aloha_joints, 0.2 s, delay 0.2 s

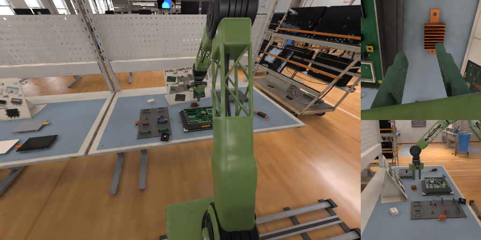R joints 7 35 99 0 46 60, 847 -89 83, 0 0 -100, 92 39 0, 43. Torso joints 550. Base. Camera 23 181 618, 74 -12 -66, -16 -99 0
[0.114, 0.605, 1.735, 0.005, 0.807, 1.052, 0.41, 0.550, 0.000, 0.000, 0.000]

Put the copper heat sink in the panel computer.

[0.104, 0.660, 1.696, 0.004, 0.786, 1.300, 0.51, 0.550, 0.000, 0.000, 0.000]
